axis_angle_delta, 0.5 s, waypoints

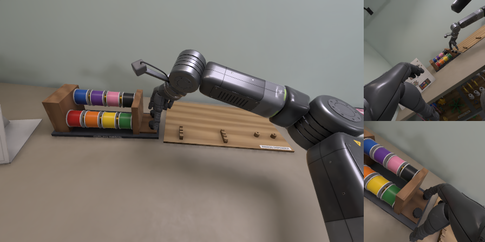R 651 -153 876, 3 23 -97, 99 -17 0, 96, tips 15 -11 123, 24 103 125, 6 105 125, -10 40 66, -21 39 59. L 200 331 1066, 45 -21 -87, -79 37 -50, 96, tips 15 12 123, 21 -106 124, 4 -106 125, -13 -107 122, -28 -104 102. Base. Head -24 20. Camera 239 -37 1173, 71 -39 -59, -39 -91 13

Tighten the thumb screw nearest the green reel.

right position: 0.2 0.2 -0.6; rotation: -0.16 -0.01 0.99 5.0; gripper: 5.4; thumb: -0.1 2.5 0.1; index: 0.0 -2.2 0.0; middle: 0.0 -2.5 0.0; ring: 0.0 0.0 0.0; little: 0.0 0.0 0.0
left position: 0.0 0.0 0.0
base: 0.0 0.0 0.0
